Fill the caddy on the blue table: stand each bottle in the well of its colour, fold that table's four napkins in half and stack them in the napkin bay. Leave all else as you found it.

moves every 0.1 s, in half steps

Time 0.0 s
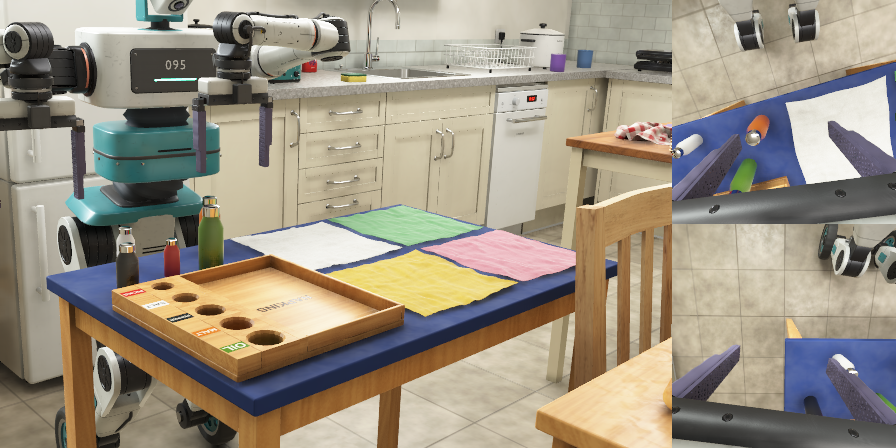C515 R372588593500600500582500558128e308534629 L449582649500600500582500558128e494521709

hold
B505500502
B516500508
B531500515
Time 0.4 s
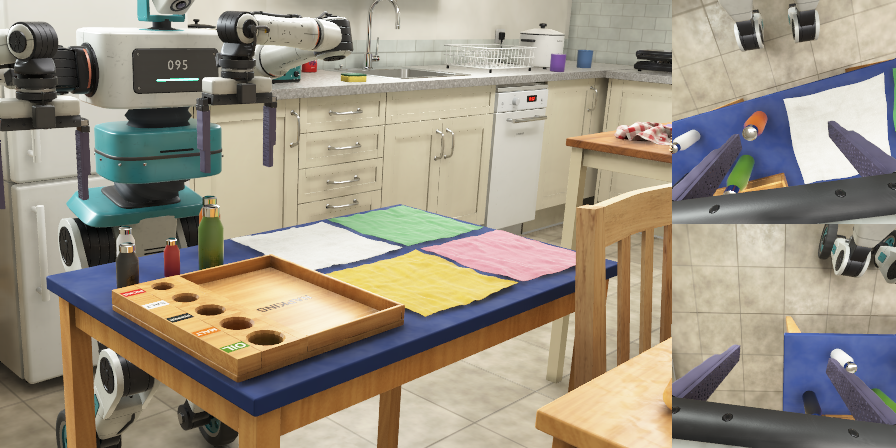C515 R377588589500600500581500559128e310535626 L453582647500600500581500559128e496521708

B544501522
R504502498 B553501526
B556501527
B554501525
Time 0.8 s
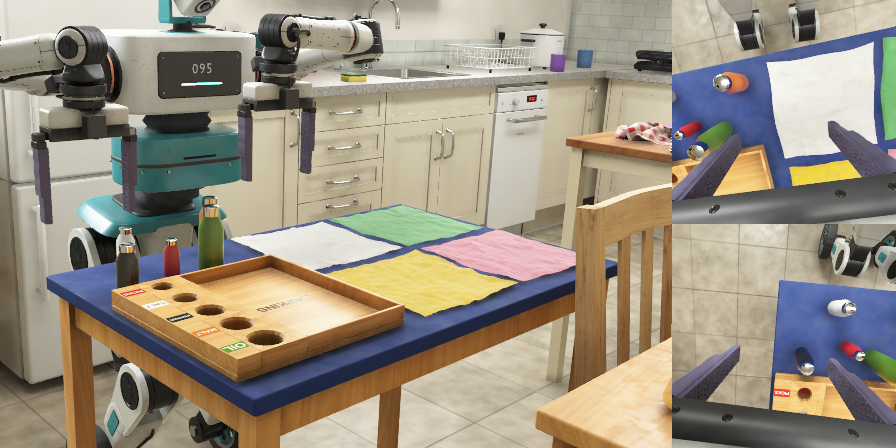C515 R403588570500600500576500565128e332534603 L474582633500600500576500565128e511521698

B546501522
B534501517
R496498502 B518501510
hold
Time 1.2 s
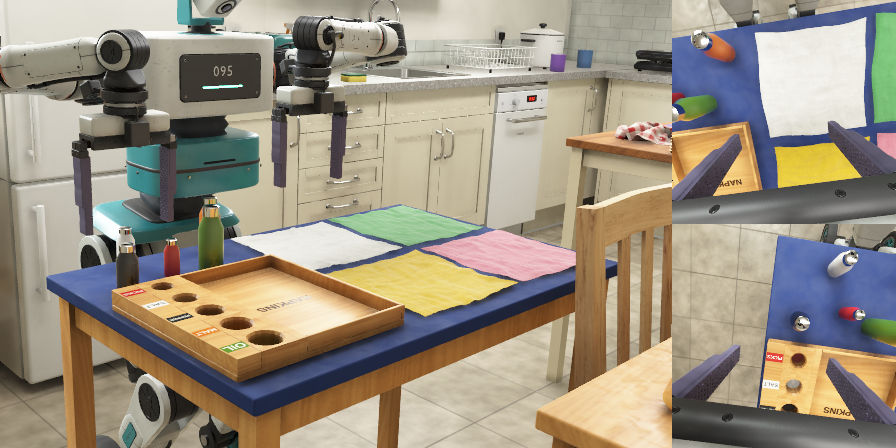C515 R419589561500600500573500568128e349534587 L487582626500600500573500568128e523521692

hold
hold
hold
hold
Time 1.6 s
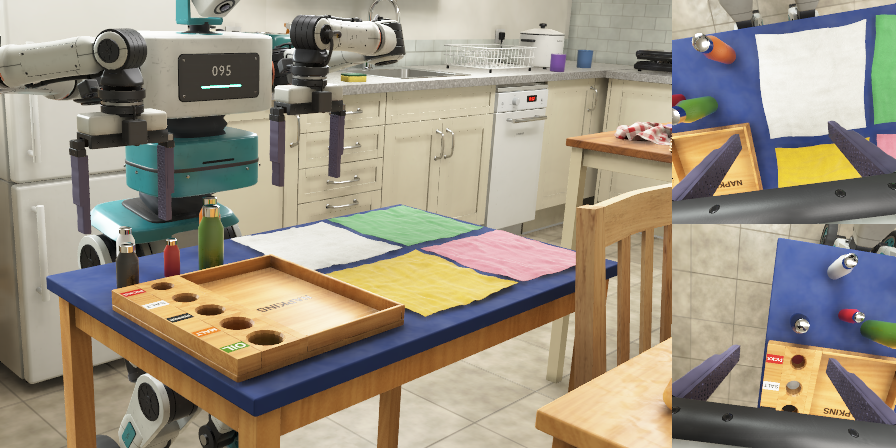C515 R418588562500600500573500568128e349535588 L486582627500600500573500568128e522521693

hold
R498500506498504498460 L502502506500508500460
R497500512498508498460 L507504513502516500460
R497500514496510498460 L510504519502518500460
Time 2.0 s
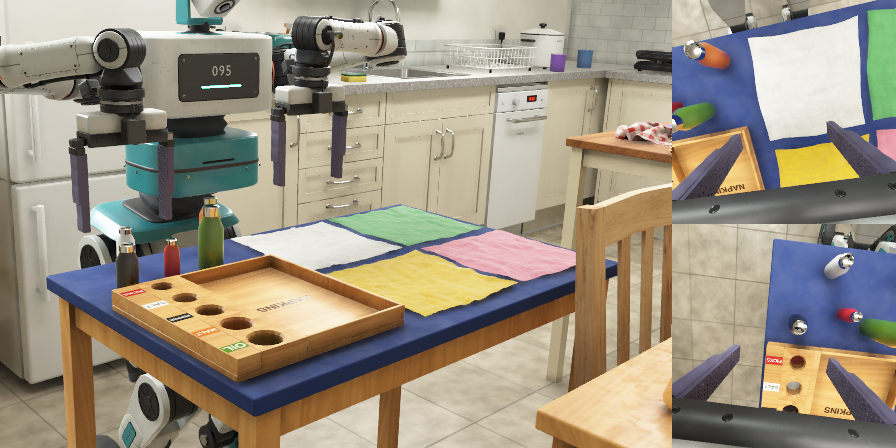C515 R417588563501600498576500565125e347535589 L487583629500600501578499562114e523521693

R497502516496510496500 L510504519502520500460
R495504518496510496460 L510504519504524500461
R493504519496512496479 L510504521504526500500
R495504518496514496500 L512504525504526500500
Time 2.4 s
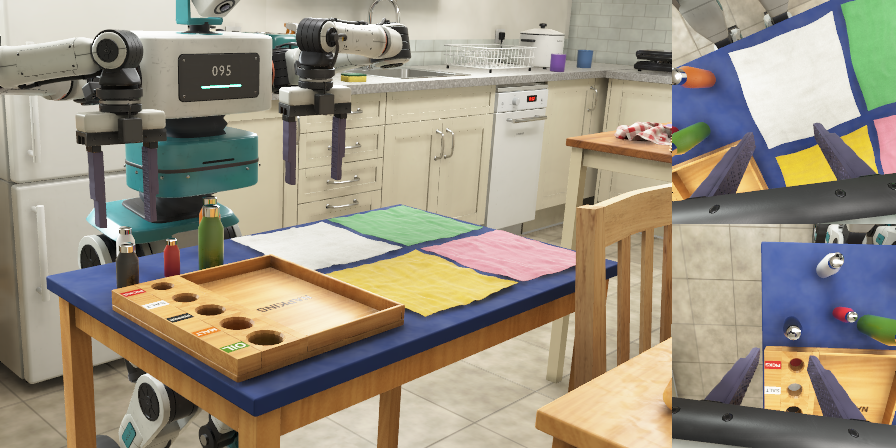C515 R416589567503600494581501558071e344536590 L489584634501600503588498547076e526522696

R495506518494514497500 L512506525504528500500
R495508518494514497500 L514506525504528500500
R495510516496514496500 L514504527504530500500
R495510514496516496500 L514504527504532500500
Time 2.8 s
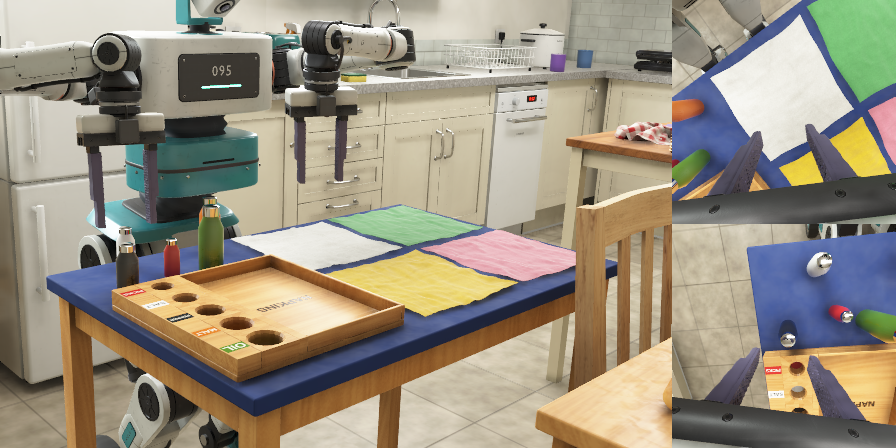C515 R415591571505599489587501549071e340537592 L493585639502600505597497526064e529524700

R497510514494516497500 L514506527504532500500
R497512512494516497500 L514508529506532500500e512500519
R497514510494516497500 L514506529506532500500
R498514506494516497500 L516506529504534500500
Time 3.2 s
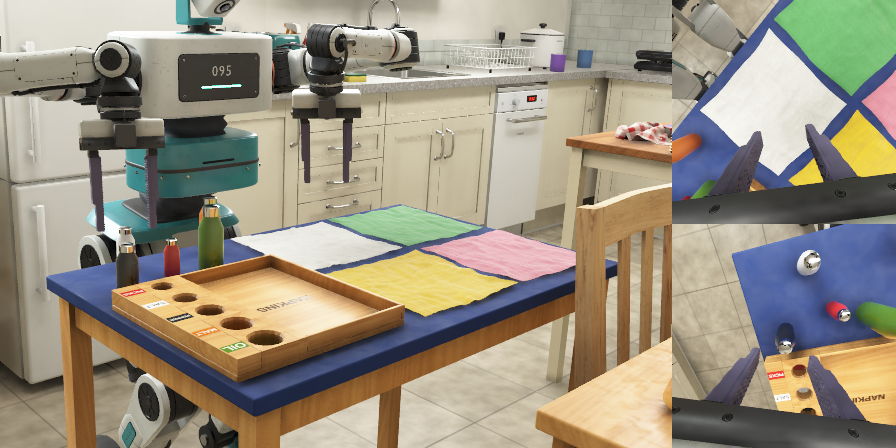C515 R415594573506598483593500537071e337538594 L496586646504600508600496501064e532524704

R498514504494514497500 L516506529504534500500
R498514502496510498500 L516506529504532500500
R500516500 L514506529504532500500
R500520498 L514506529506532500500
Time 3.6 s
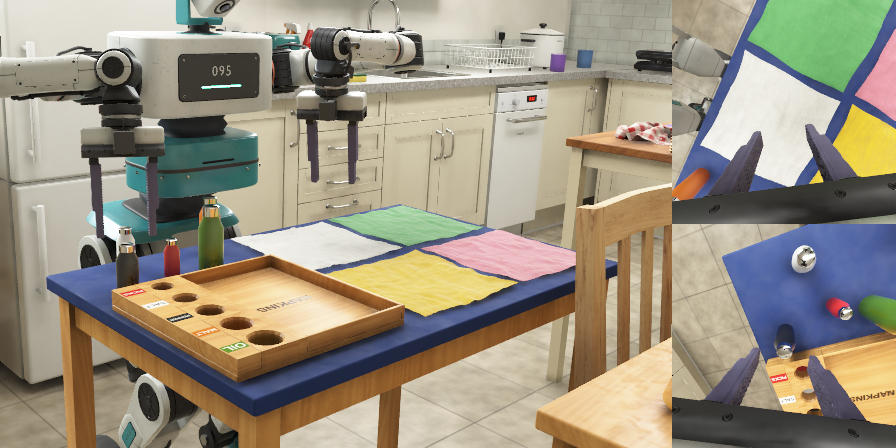C515 R415597573506598480595500531071e336538594 L499588652506599510597496475064e535526709

R500522500500500500500 L514506527506532500500
R500524500 L514506527504532500500
R500524500 L514506527504532500500
R500526500 L514506525504530500500
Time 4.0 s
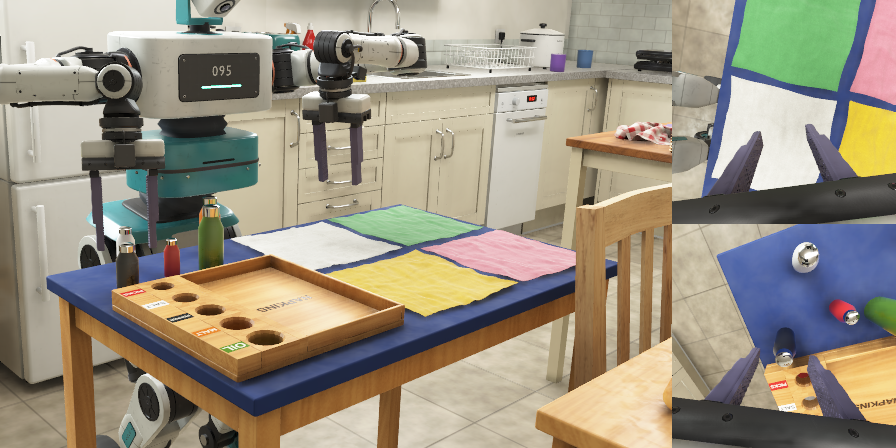C515 R415602573506598480595500531071e336540594 L502589658509599511588497452064e537528713

R500526500 L514504523504528500500
R500526500 L514504523504526500500e508498521
R500524500 L512504521504524500500
R500524500 L510504519504524500500
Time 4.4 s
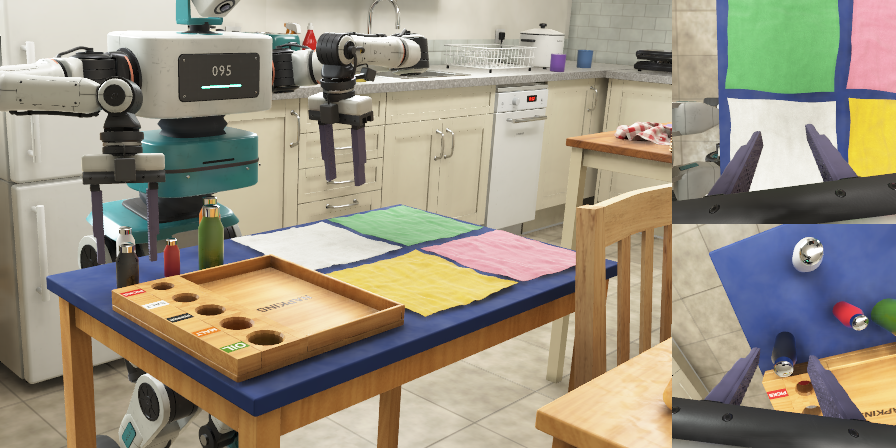C515 R415608573506598480595500531071e336541594 L505590663511599512577499436064e539528717

R500524502 L510504519502522500500
R500522500 L509504517502520500500e506496520
R500518500 L507504513502516500500e501490512
R500510500 L505502508502510500500e501492508
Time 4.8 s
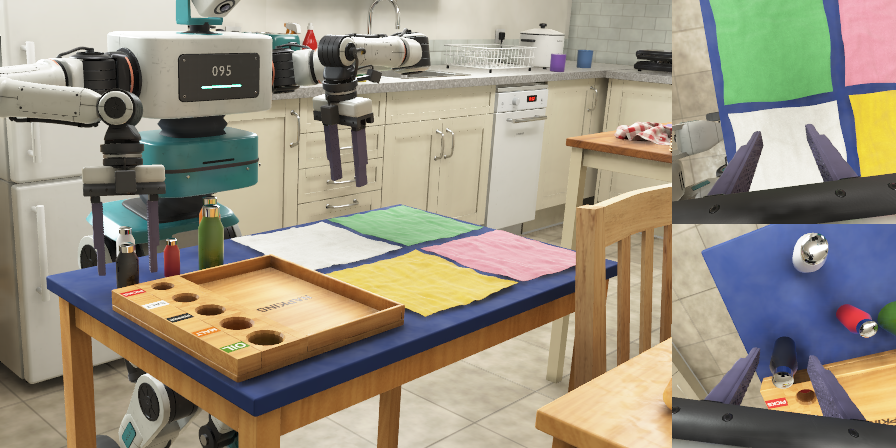C515 R415613574506598480595500531071e336541594 L507591666513599511567500426064e540528721

hold
R500500500
hold
R500500500500500500494
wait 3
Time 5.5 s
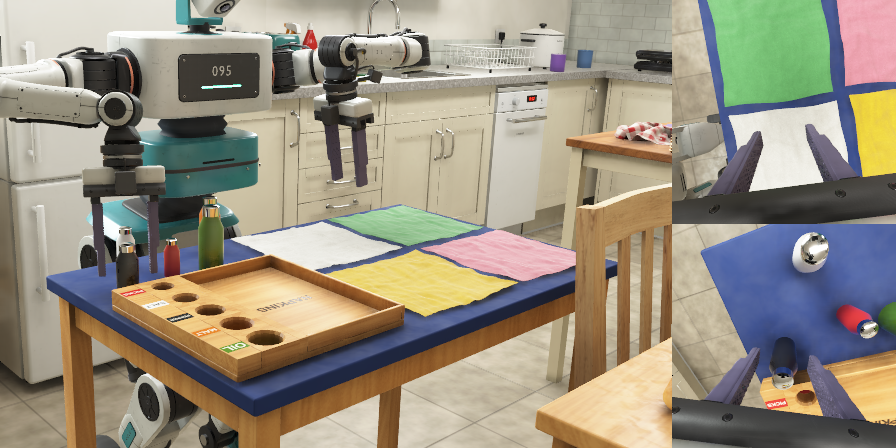C515 R415613574506598480595500531065e336542594 L507591666513598511566500425064e540527721

hold
R500500500500500500494
hold
R500500500500500500494
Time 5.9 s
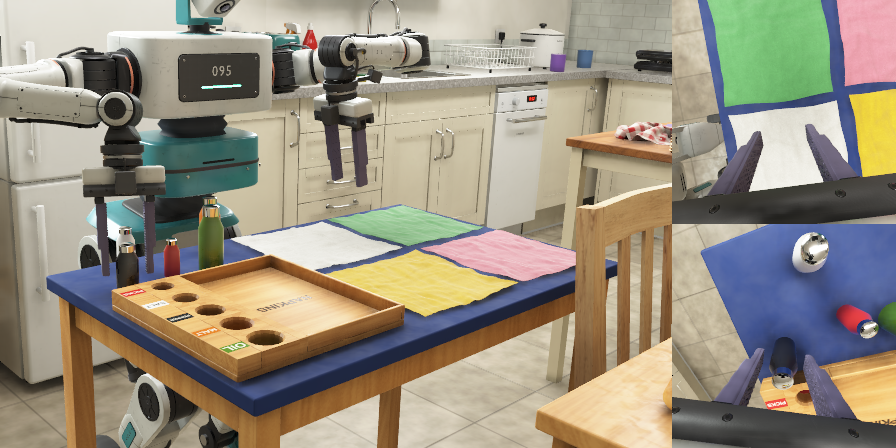C515 R415613574506598480595500531053e336542594 L507591666513598511566500425064e540527721

hold
R500500500500500500494
hold
R500500500500500500494
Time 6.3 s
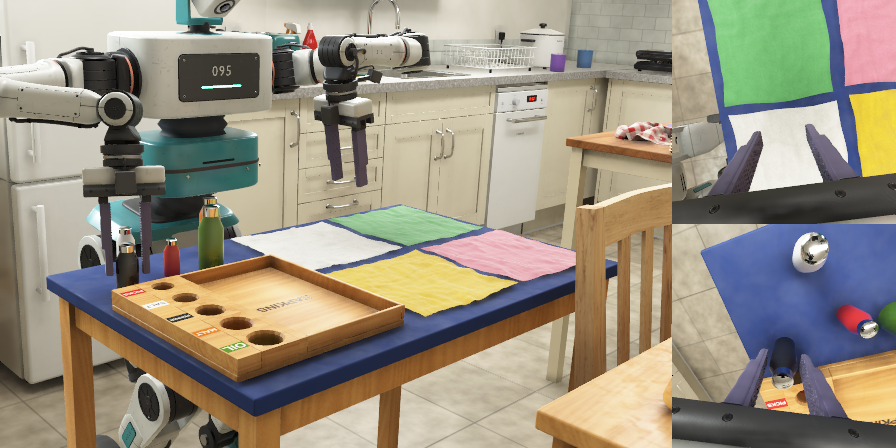C515 R415613574506598480595500531041e336542594 L507591666513598511566500425064e540527721

hold
R500500500500500500494
hold
R500500500500500500494
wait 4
R500492500
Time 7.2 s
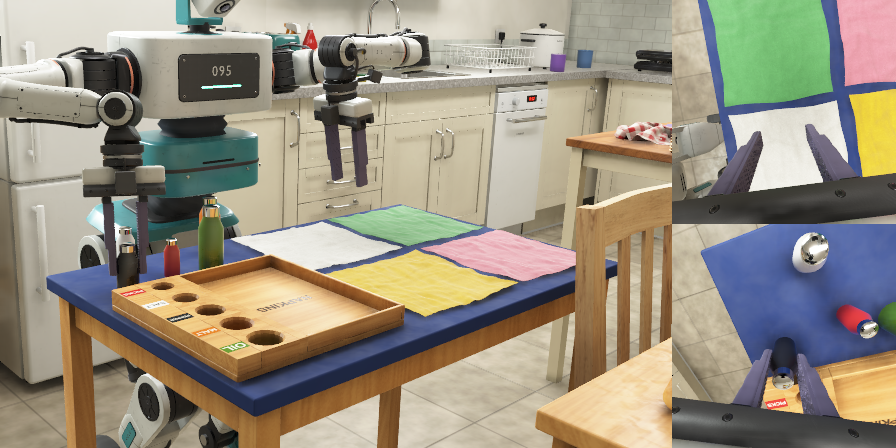C515 R415613574506598480595500531036e336542594 L507591666513598511566500425064e540527721

R500484500
R500480500
R500480500
R500478500
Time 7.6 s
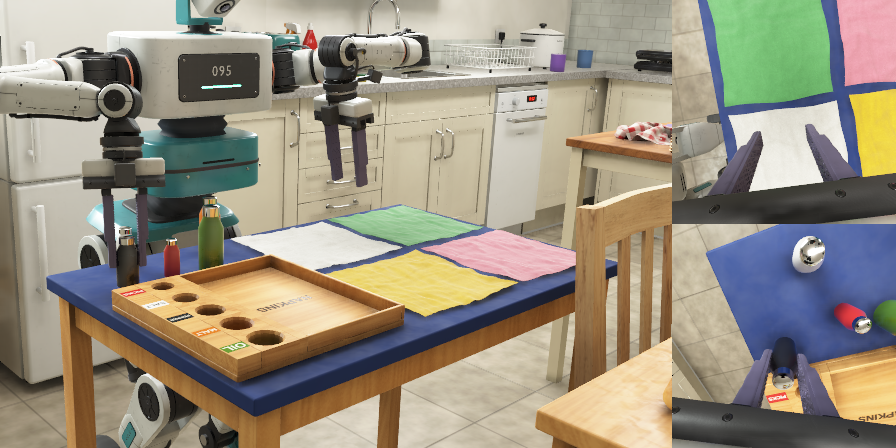C515 R415609574506598480595500531036e336541594 L507591666513598511566500425064e540527721

R500476500
R500476500
R500478500
R500480500
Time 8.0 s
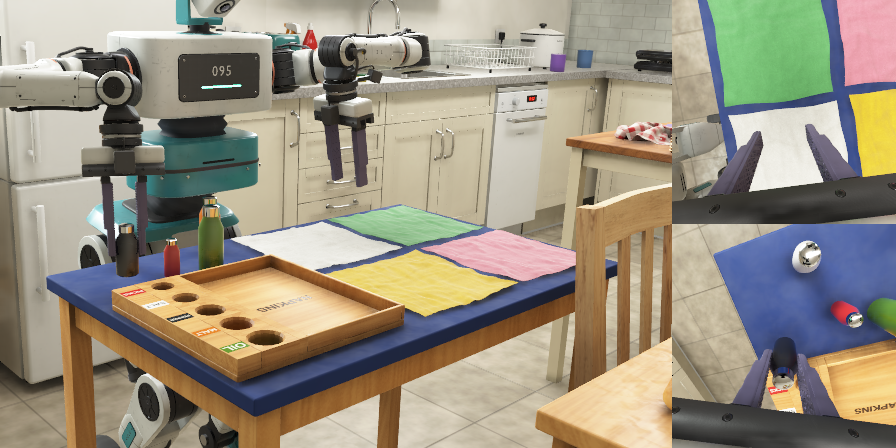C515 R415604574506598480595500531036e336540594 L507591666513598511566500425064e540527721

R500480500
R502484500
R502488498
R504492496
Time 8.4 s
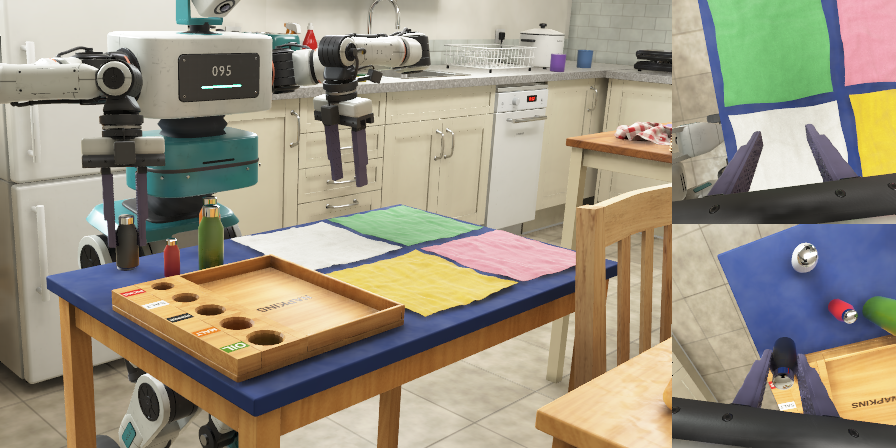C515 R415600573506598480595500531036e336540594 L507591666513598511566500425064e540527721

R507496493500498500500
R517498487
R524496478500498498500e521488490
R532496469e531490483
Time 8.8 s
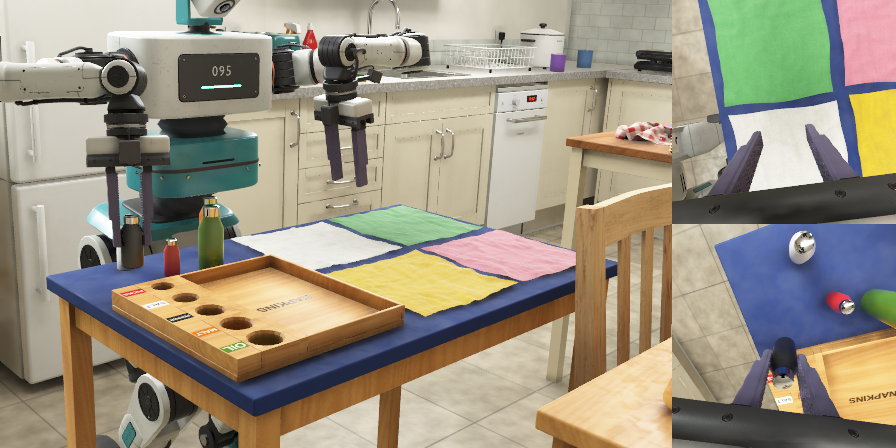C515 R418600570507598481595500533036e339538592 L507591666513598511566500425064e540527721

R539496463498498500500e540496479
R547500458498496500500e546494478
R552498452
R554494449500498498500
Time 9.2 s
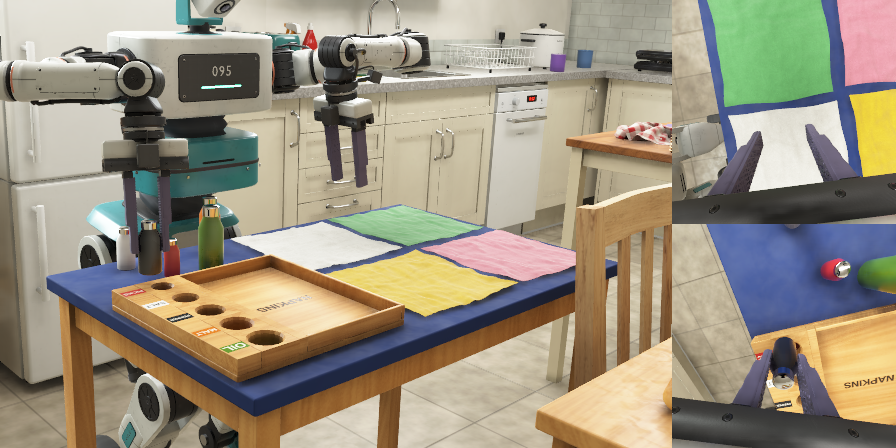C515 R428599561507598480594500534036e349537588 L507591666513598512566500425064e540527721

R556496447
R556498447498498500500
R556498447498496500500
R554498449
